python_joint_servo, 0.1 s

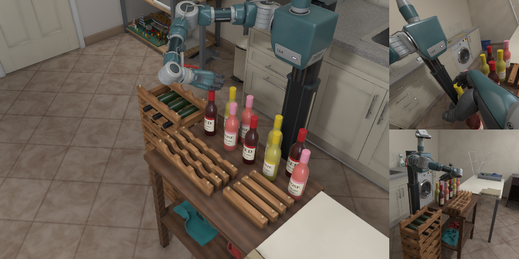R joints 96 35 -111 79 152 -110 -51, 391 -139 312, -76 -38 -53, -44 90 0, 74, tips 15 2 125, 21 91 125, 4 91 125, -12 92 121, -28 93 108. Torso joints 730. Base. Camera 1256 784 1146, -48 -57 -67, -76 65 -1
arm.servo_j([1.667, 0.614, -1.930, 1.386, 2.661, -1.926, -0.885])
arm.gripper.move(0.074)
arm.move_thumb(0.015, 0.002, 0.125)
arm.move_index(0.021, 0.091, 0.125)
arm.move_middle(0.004, 0.091, 0.125)
arm.move_ring(-0.012, 0.092, 0.121)
arm.move_little(-0.028, 0.093, 0.108)
torso.move(0.730)
base.move(0.000, 0.000, 0.000)

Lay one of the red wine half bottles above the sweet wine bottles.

arm.servo_j([1.641, 0.588, -1.950, 1.322, 2.689, -1.908, -0.877])
arm.gripper.move(0.073)
arm.move_thumb(0.015, 0.003, 0.125)
arm.move_middle(0.004, 0.090, 0.125)
arm.move_ring(-0.012, 0.091, 0.121)
torso.move(0.728)
